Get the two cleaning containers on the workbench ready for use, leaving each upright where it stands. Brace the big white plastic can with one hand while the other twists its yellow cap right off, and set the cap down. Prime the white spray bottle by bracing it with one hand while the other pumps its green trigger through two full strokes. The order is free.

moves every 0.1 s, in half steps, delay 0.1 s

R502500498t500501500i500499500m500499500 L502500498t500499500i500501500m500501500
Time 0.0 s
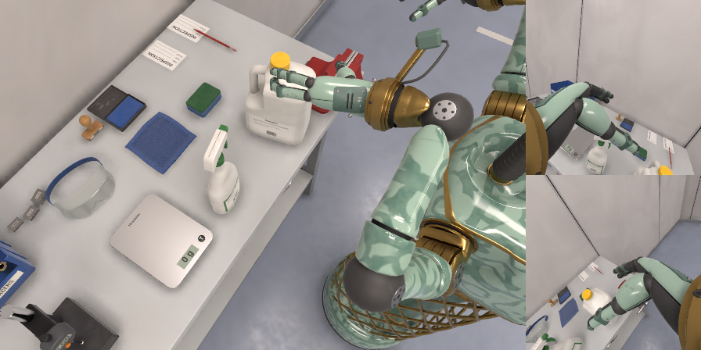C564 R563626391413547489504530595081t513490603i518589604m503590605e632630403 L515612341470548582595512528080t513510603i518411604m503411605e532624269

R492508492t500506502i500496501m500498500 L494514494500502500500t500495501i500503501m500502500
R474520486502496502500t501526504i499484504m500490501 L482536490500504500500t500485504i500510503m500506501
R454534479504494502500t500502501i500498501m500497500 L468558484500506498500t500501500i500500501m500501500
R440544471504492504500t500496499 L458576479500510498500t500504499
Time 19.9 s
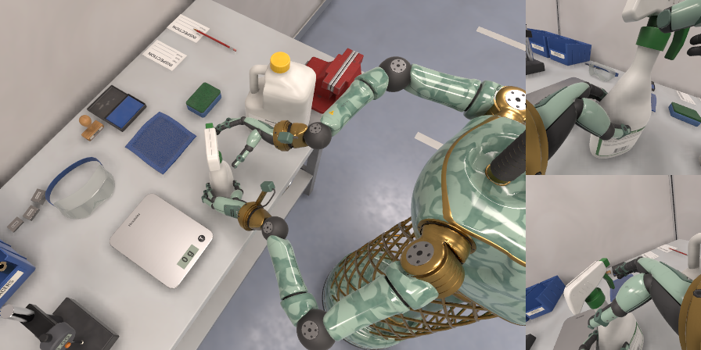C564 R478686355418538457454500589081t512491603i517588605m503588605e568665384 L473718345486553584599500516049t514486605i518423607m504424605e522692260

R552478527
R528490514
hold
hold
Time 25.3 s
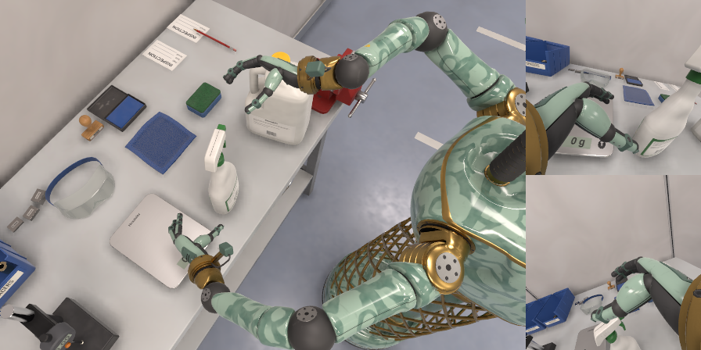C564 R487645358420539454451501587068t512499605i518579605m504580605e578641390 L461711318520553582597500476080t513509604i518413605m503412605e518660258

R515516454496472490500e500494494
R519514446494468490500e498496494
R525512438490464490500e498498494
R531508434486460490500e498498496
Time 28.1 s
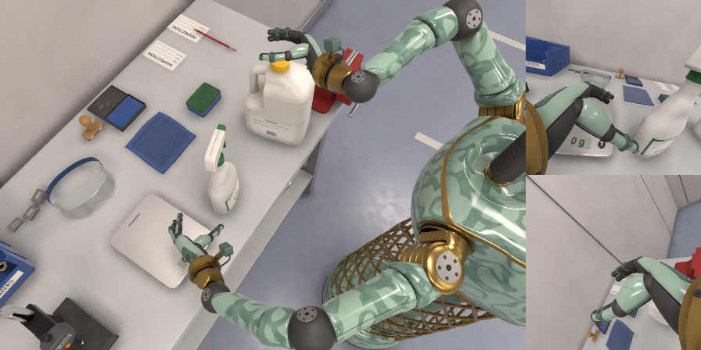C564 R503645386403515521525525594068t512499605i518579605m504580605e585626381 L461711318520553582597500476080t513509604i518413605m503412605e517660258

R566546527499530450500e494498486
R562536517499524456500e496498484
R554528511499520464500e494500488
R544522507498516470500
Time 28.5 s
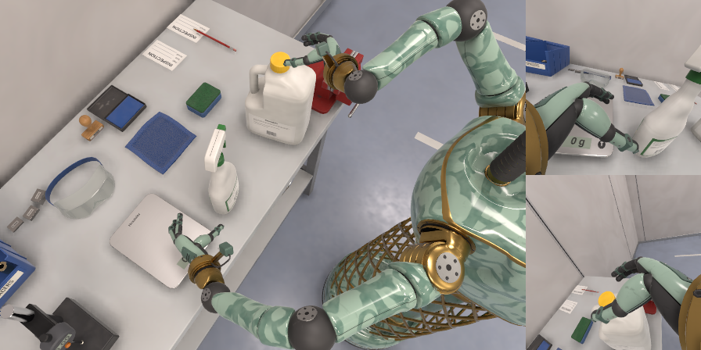C564 R517656393424549542552509585068t512499605i518579605m504580605e586625380 L461711318520553582597500476080t513509604i518413605m503412605e517660258

R532514506498510478500
R520508504498506488500
hold
R506500500
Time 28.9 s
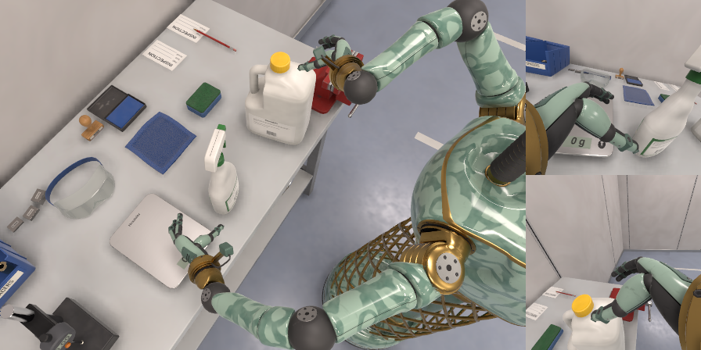C564 R524660394437561547560500580068t512499605i518579605m504580605e586624379 L461711318520553582597500476080t513509604i518413605m503412605e517660258

hold
hold
R494510508e488506490
R482522518e482510484
R472532524
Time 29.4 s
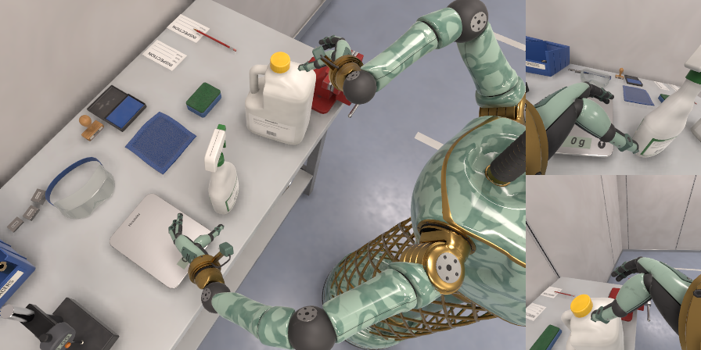C564 R524661394437562547560500580068t512499605i518579605m504580605e585624378 L461711318520553582597500476080t513509603i518413605m503412605e517660258

R468536528
R472530524
R482522518
R494512508
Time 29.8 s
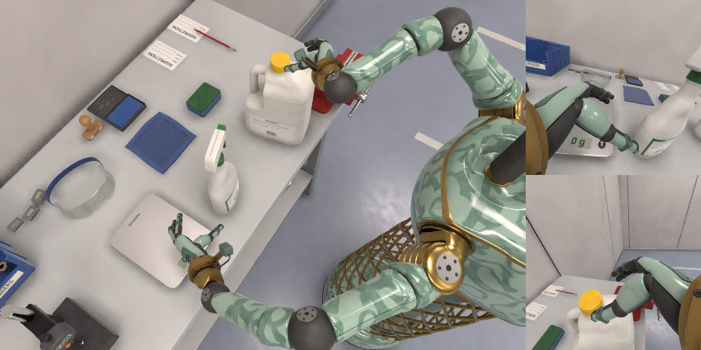C564 R516668400437562547560500580068t512499605i518579605m504580605e580629378 L461711318520553582597500476080t513509603i518413605m503412605e517660258

R504502502
hold
hold
R488516510t500504500i500495500m500496500
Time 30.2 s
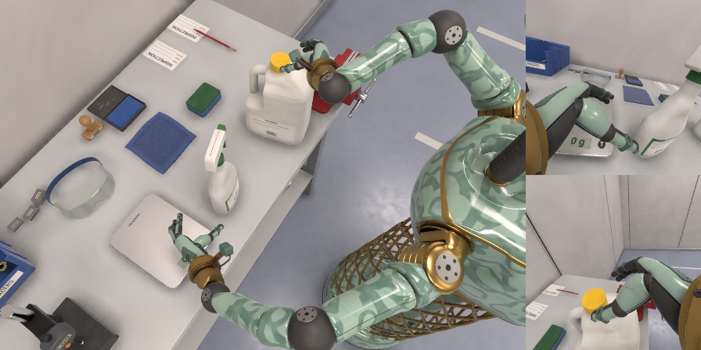C564 R515669401437562547560500580068t512499605i518579605m504580605e579630378 L461711318520553582597500476080t513509604i518413605m503412605e518660258

R472532518t500505500m500495500
R472532518i500494500m500495500
R482522516t500505500i500495500m500495500
R492512510t500505500i500494500m500495500
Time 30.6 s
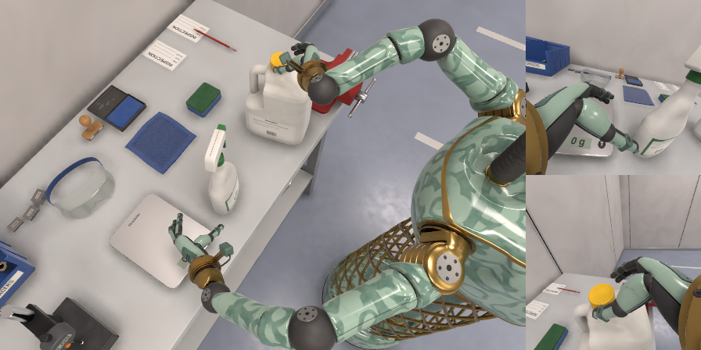C564 R510674404437562547561500580059t513503605i518574605m504575605e575635378 L461711318520553582597500476080t513509604i518413605m503412605e517660258

R500506504i500495500m500495500
Rt500504500i500495500m500495500
Rt500504500i500495500m500495500
Rt500504500i500495500m500495500
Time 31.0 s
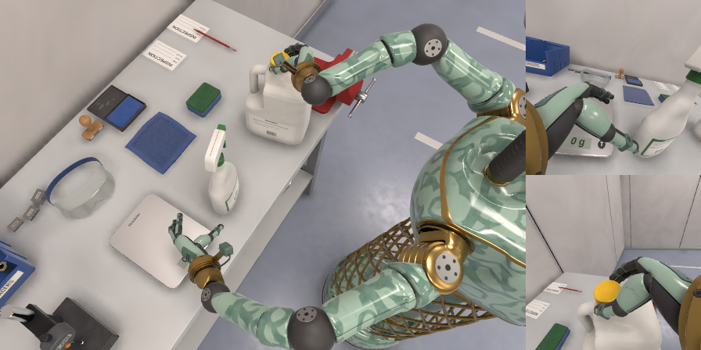C564 R508676405437562547560500580049t513508605i517568605m504570605e574637378 L461711318520553582597500476080t513509604i518413605m503412605e518660257

R504502502t500504500i501500500m500495500
Rt500499500i500501500m500495500
Rt501513499i500492499m500496499
Rt502527495i499482497m500492498
R504500502500496500500t503538489i499476494m500488496
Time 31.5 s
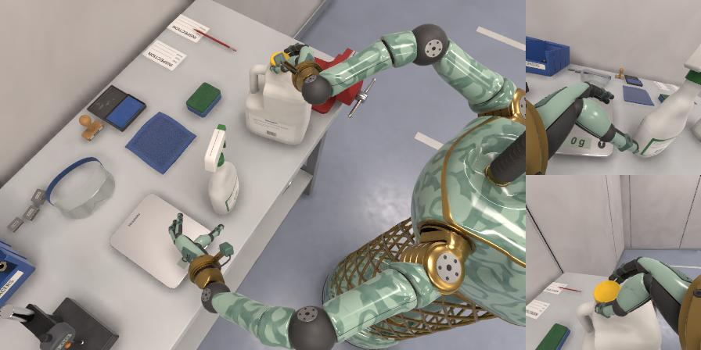C564 R508676405437562547560500580042t513510605i518565605m504565606e574637378 L461711318520553582597500476080t513509604i518413605m503412605e517660258

R506500504500480500500t503536489
R508500506500464500500t503537488i499475493m500486496
R508500506500456500500t502534490i500477494m501487497
R506500504500454500500t500529492i500481496m501490498
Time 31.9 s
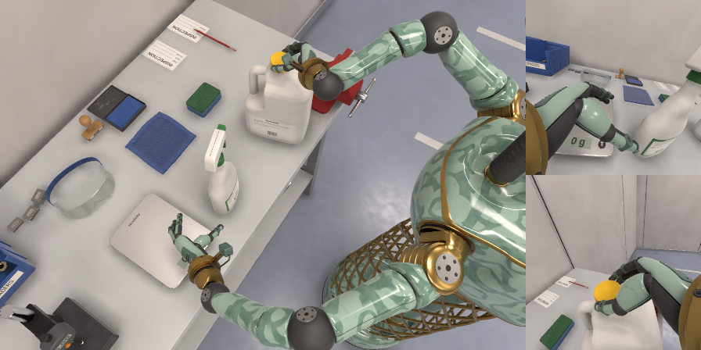C564 R508676406430562536545500589040t514511605i517565605m503564605e578634382 L461711318520553582597500476080t513509603i518413605m503412605e517660258

R506500504500452500500t499528493i500482496m501491498
R504498504500452500500t499531491i500480495
R504498502498452500500t499535489i500478494m500490498
R504500502498452502500t499538487i500476493m501488497
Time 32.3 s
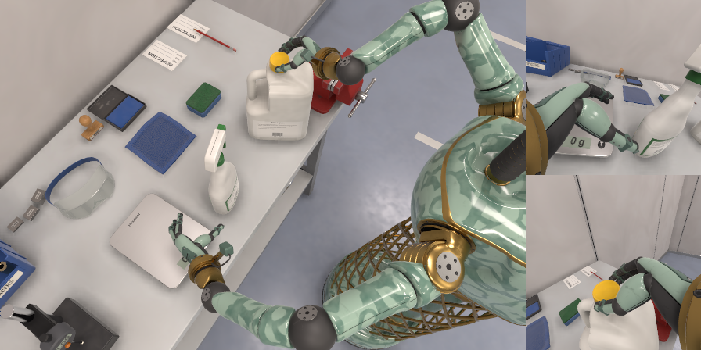C564 R508677406422562510512499599040t515511605i517564605m503563604e588630391 L461711319520553582597500476080t513509604i518413605m503412605e517660258

R506500504498452502500
R506500506500452500500
R504498506500452500500
R502500504498452500500
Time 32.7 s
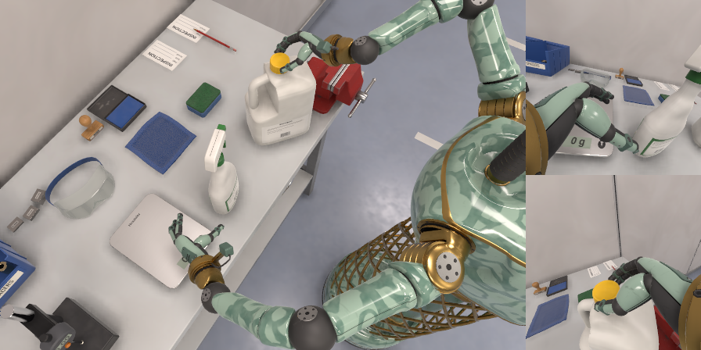C564 R508677406424562482477500597040t515511605i518564605m504563604e598632401 L461711318520553583597500476080t513509604i518413605m503412605e518660258

R502500504498452500500
R502502502498454500500
R502504500498456500500
R500500500500460502500t498537487e449458437
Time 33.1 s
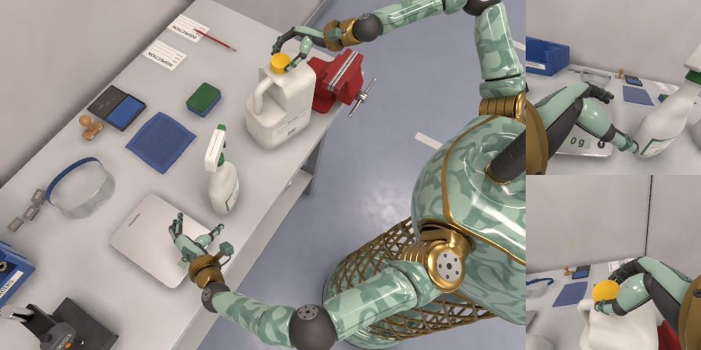C564 R508677406434562457446501584040t515511605i518564605m504563604e603633404 L461711319520553582597500476080t513509603i518413605m503412605e517660258

R500496502502462504500
R500498500500456500500
R504500500500462498500
R510500498500480500500
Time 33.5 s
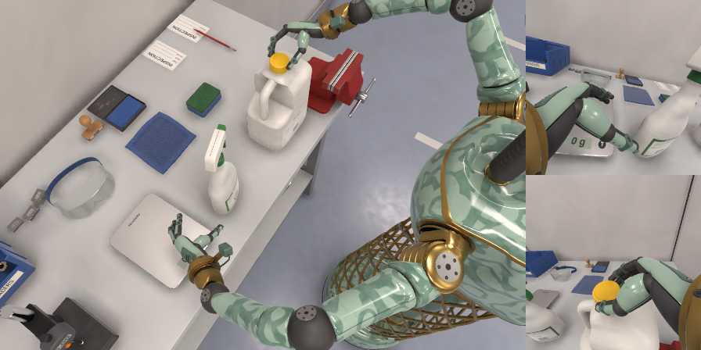C564 R507676406449562440423500564040t513511605i518564605m504563605e594628395 L460711318520553582597500476080t513509603i518413605m503412605e517660258

hold
hold
hold
hold
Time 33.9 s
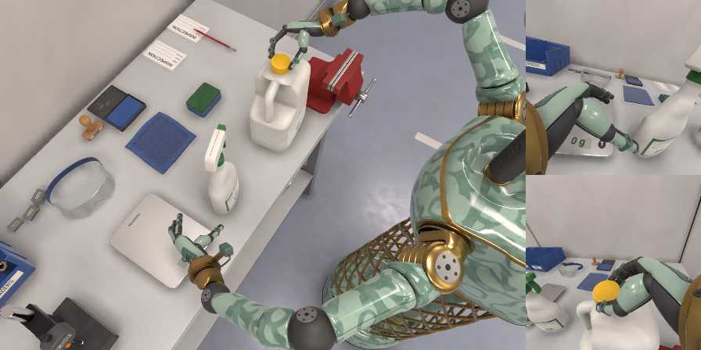C564 R508676406453562437420500560040t512512605i518564605m504564605e593630395 L461711318520553583597500476080t513509603i518413605m503412605e518660257

Rt500522496i499486498m500493499 L508478506t500489501i500508500m500507500
R506502502t500502500i500499500m500499500 L510458512t500484501i500512500m500512500
Rt500498500i500501500m500501500 L512440516502500500500i500512500m500512500
Rt500497500i500502500m500502500 L514428520t500490500i500511500m500512500
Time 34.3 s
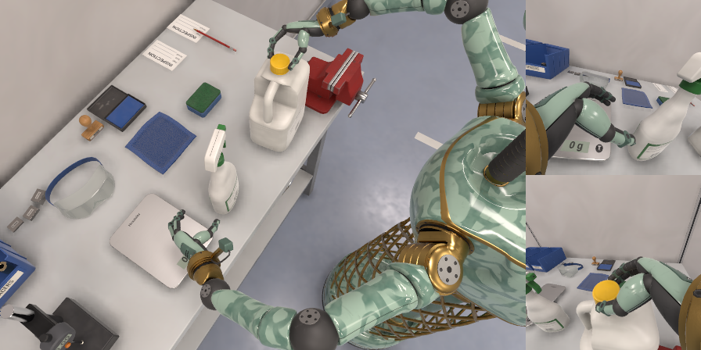C564 R508676406453562437420500560043t513510605i519566606m504565606e593630395 L461705320520553583597500476063t513497605i518423605m503421605e518657257

Rt500497500i500503500m500503500 L516424522i500505500m500505500
Rt500493499i499506499m500506499 L516424524502500500500i500504500m500505500
Rt500488499i499515499m500514499 L516426524t500496500m500501500
R502500498t500486500i499517500m500516500 L518428524502502500500t501487498i500507499m500504499
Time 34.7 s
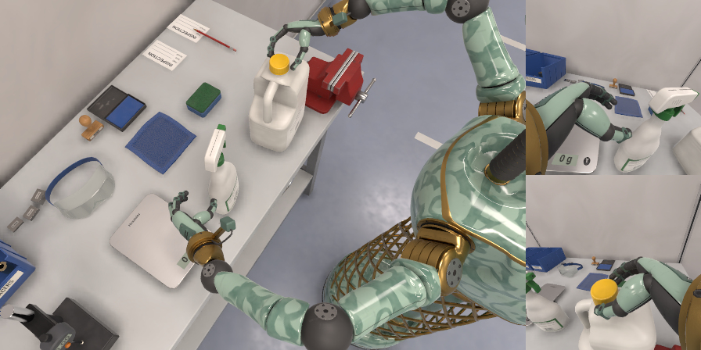C564 R508676406452562437420500560053t512506604i518572605m504570605e593630396 L464689325520552583597500476048t513490605i518430605m503429605e521647257

Rt500491500i500509500m499511500 L518430526504502500500t500495500i500503500m500502500
R504498500 L520432532t500503500i500499500e512454530
R508490504 L527436538504500498500
R514480512 L533442544i500498500
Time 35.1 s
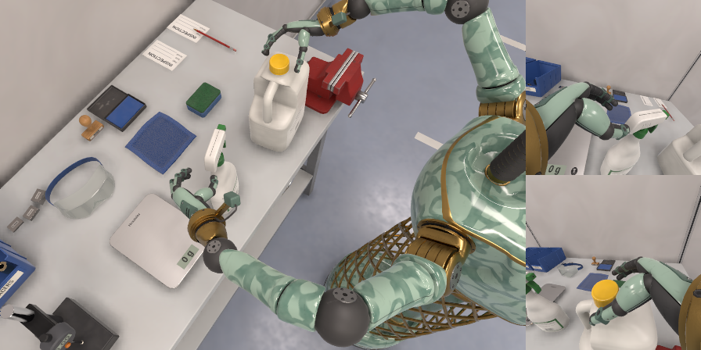C564 R508676406453562437420500560076t512495604i518584605m503584605e593630395 L467674331521550584597500476042t513486604i518433605m503431605e525637260

R520462518 L539450547504502500500
R522448520500502502500 L543460551504502500500
R518452514496518508500 L545474555506502500500
R514466508494534512500 L545488555506502498500
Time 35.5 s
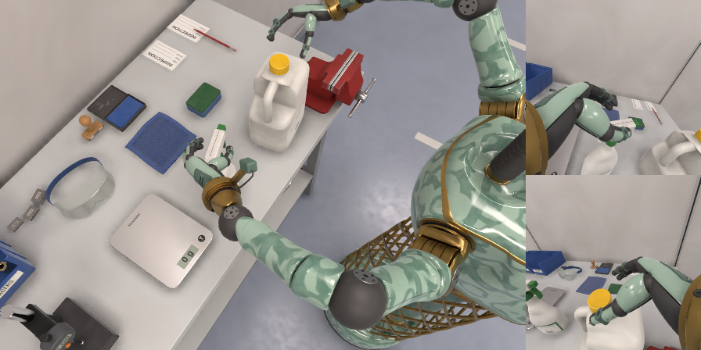C564 R511667410450561438422499562076t512495604i518583605m503584605e595627394 L475664342522548585597500475045t513489604i518432605m503431605e529629264

R510484502496532512500 L537496541
R506494498498524510500 L526502528502500500500
R504498498496520506500 L522504524
R500508492496516504500 L520504522502500500500
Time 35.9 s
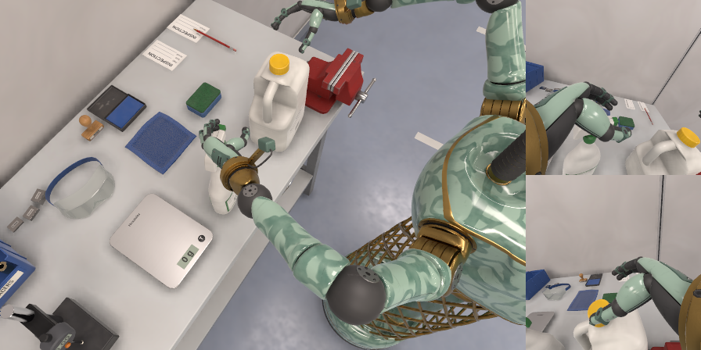C564 R512663411433554449438495578076t512495604i518583605m503584605e604623395 L482663351523545586597500475046t513490604i518432605m503431605e528629266

R502508490496516506500 L522504522
R508504496496522506500 L528508530504502500500
R510496502498532510500 L539514539504502500500
R504498496496538514500 L541518541504500498500
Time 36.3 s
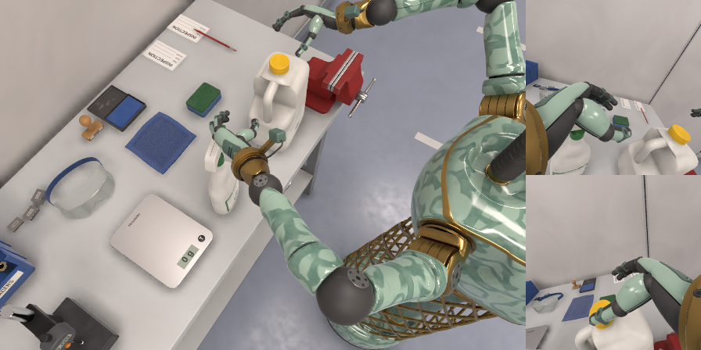C564 R512664410424550459451496587077t512495604i518583605m503584605e612635408 L487665358523544587597500474046t513490604i518432605m503431605e526632266

R498502488494542518500 L543526543504500498500
R496506484496544518500 L541534545504502500500
R494508482496544518500 L533544546506504500500
R494512484494546518500 L525554544506504498500
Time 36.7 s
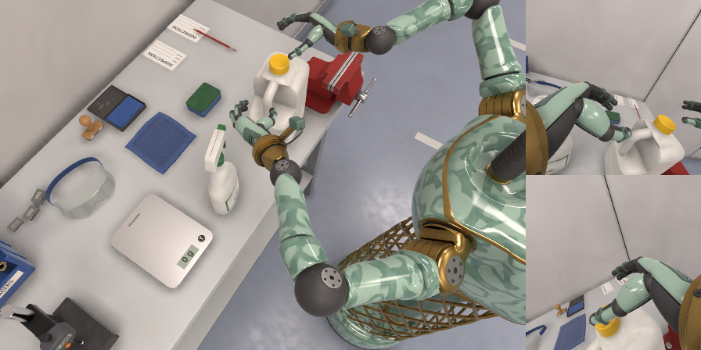C564 R511665409409539485481494598077t512495604i518583605m503584605e608642411 L496671368524541588596500473046t513490604i518432605m503431605e519642269

R494514484492546518500 L515562540506504498500
R494514484494542516500 L506562532
R496514484496534512500 L502552522502502500500
R500512486496524508500 L500536514
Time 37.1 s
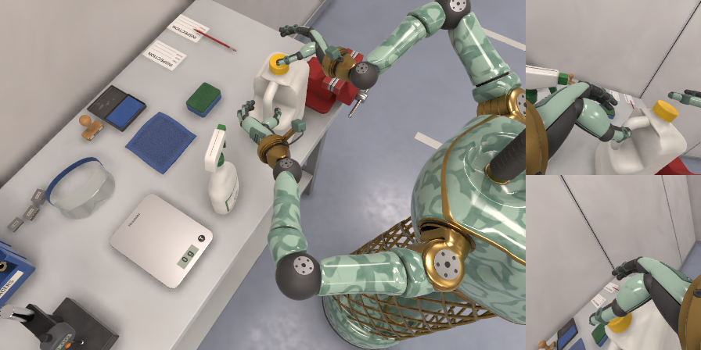C564 R508667407405527514514498599077t512495604i518583605m503584605e593642405 L498684376527538589596500471046t513490604i518432605m503431605e513655277

R502504492498512504500 L502516506
hold
R506500502
hold
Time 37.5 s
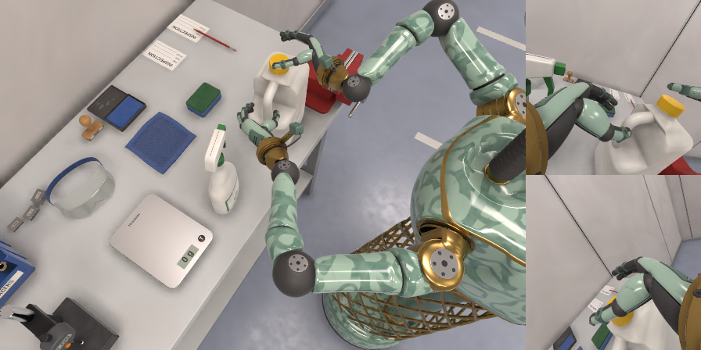C564 R508668405405524521522500598077t512495604i518583605m503584605e587643401 L497687378527537589596500471046t513490604i518432605m503431605e512659279

hold
hold
R502500500
R502500500 L502500498
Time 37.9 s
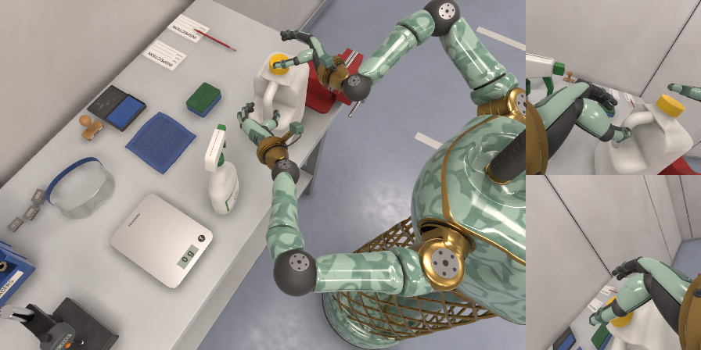C564 R508668406405525521522500598077t512495604i518583605m503584605e587644401 L497687378527538589596500471046t513490604i518432605m503431605e512659279

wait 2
L504500500
Rt500503500i500498500m500498500 Lt500498500i500502500m500502500
R494506500t500511500i500489500m500490500 L510508510500496500500t500495500i500503500
R482518500t500506501i500496501m500499500 L516518522500490500500t500499500i500501500m500501500
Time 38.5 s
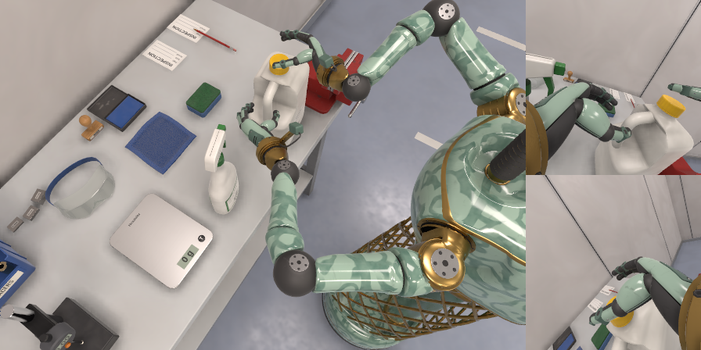C564 R507668406405525521522500598075t512495604i518583605m503584605e587644401 L497687378527538589596500471045t513489604i518432605m503431605e512659279

R476524500t500513501i499492501m500496500 L518520528500490500500t500492499i500505499m500503499
R476524500t500504500i500496500m500495500 L514516530t499500500i500501500m500502500
R480526500t500502499i500499499m500495500 L510510526t500501500
R488530500t500500499i500500499m500495500 L508506518
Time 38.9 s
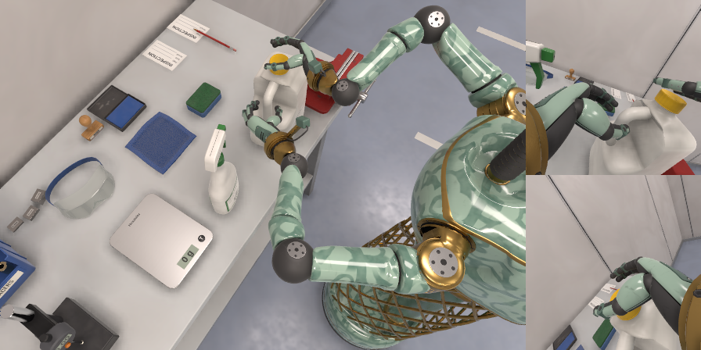C564 R502673406405525521522500598056t512507605i518574606m503577605e583647399 L499691383522537590597500476036t513484604i518436605m503434605e512662285

R496526500t500507500i500497500 L508504512
R502518500t500501500i500499500m500499500 L506504508
R504512500i500498500m500499500 L504502504
Rm500499500 L504500502
